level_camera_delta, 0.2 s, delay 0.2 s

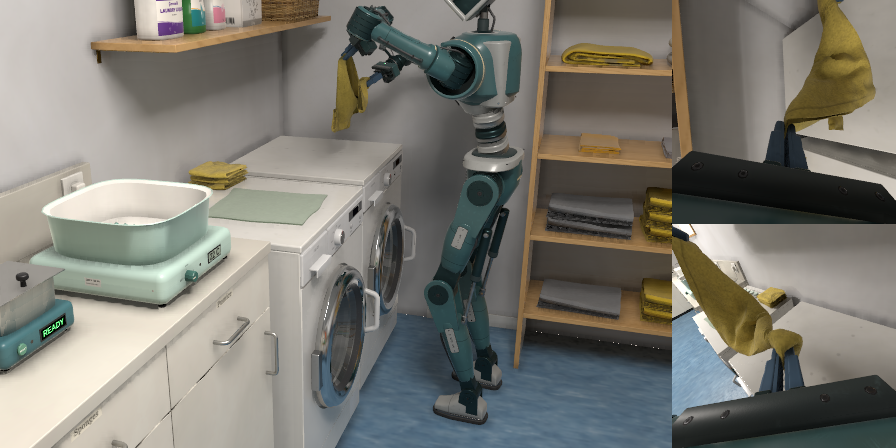R 121 423 2902, -76 44 -49, -54 1 84, 5. L 34 295 2685, -57 65 50, 48 76 -43, 3. Base. Camera 703, 0 32 95, 100 0 0

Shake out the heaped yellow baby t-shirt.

R500500500500500500538 L500500500500500500497 B500500500
